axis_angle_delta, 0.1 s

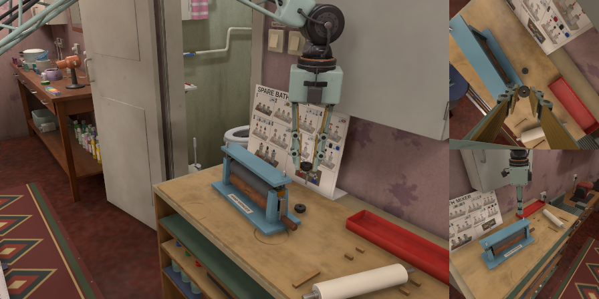R 852 -552 198, -1 1 -100, 66 -75 -1, 30. Base. Camera 151 -1112 591, 56 73 -38, 79 -61 0

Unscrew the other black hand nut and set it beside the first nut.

position: 1.2 -0.6 -2.6; rotation: -0.02 -0.02 -1.00 18.5; gripper: 0.0
